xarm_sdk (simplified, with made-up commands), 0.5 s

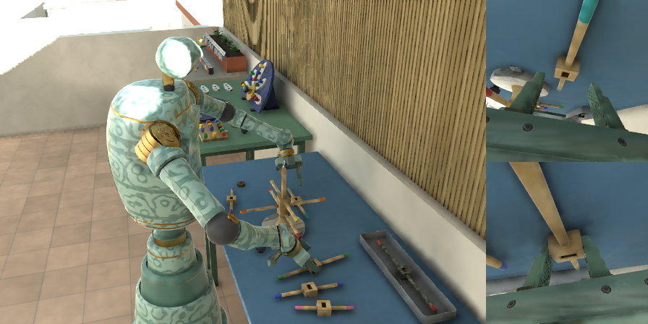R 530 -172 21, 56 29 -78, -46 89 0, 39. L 489 322 70, 17 -62 -77, 96 27 0, 60. Base. Camera 376 -1483 1058, -5 90 -44, 100 4 -3
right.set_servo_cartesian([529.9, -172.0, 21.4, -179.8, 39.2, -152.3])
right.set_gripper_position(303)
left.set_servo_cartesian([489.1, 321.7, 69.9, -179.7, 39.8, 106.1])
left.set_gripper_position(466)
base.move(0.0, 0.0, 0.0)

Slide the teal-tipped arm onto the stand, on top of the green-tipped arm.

right.set_servo_cartesian([527.1, -167.2, 62.8, -179.5, 39.0, -152.5])
right.set_gripper_position(224)
